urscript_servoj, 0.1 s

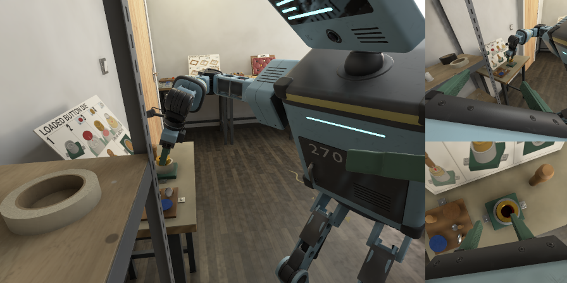R joints -6 95 35 130 72 -90 -99, 405 -457 89, 22 -29 -93, -63 -77 9, 62. L joints 72 60 -17 131 120 -50 133, 406 145 314, 20 -96 -17, -90 -12 -42, 110. Torso joints 388. Base. Camera 682 225 449, -53 -75 -40, -80 59 -5
servoj([-0.1036, 1.6500, 0.6097, 2.2708, 1.2522, -1.5715, -1.7263]) # right
rq_move(111) # right
servoj([1.2531, 1.0516, -0.2907, 2.2862, 2.0908, -0.8736, 2.3292]) # left
rq_move(0) # left
set_torso([0.388])
set_base([0.000, 0.000, 0.0000])

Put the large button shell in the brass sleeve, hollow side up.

servoj([-0.1427, 1.7785, 0.5986, 2.2484, 1.3268, -1.5037, -1.7944]) # right
set_base([0.000, 0.000, -0.0002])
